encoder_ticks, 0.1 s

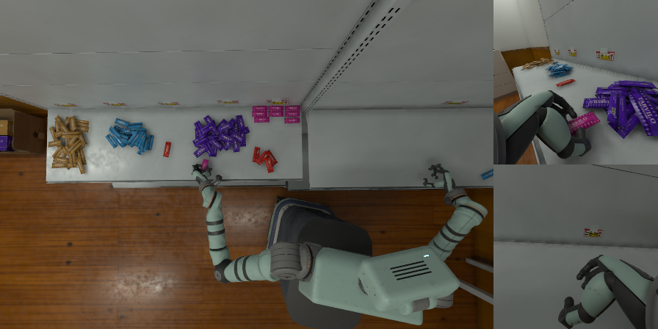R joints 14 32 22 129 83 -99 72, 474 -294 127, 16 59 -79, 97 -25 0, 22, tips 13 15 91, 14 63 92, 5 37 62. L joints -24 37 36 113 38 -58 105, 325 624 19, 61 -6 -79, -10 -100 -1, 12, tips 15 -22 91, 14 -55 92, 5 -37 55. Torso joints 152. Base. Camera 323 409 1174, 4 2 -100, 20 -98 -1
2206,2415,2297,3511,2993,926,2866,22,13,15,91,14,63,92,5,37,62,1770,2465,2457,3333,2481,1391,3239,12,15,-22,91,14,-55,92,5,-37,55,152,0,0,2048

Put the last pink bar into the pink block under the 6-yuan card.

2206,2414,2297,3510,2992,927,2865,22,14,15,91,14,63,92,5,37,62,1767,2509,2455,3380,2530,1354,3233,9,14,-23,90,15,-51,91,5,-37,55,152,0,0,2048
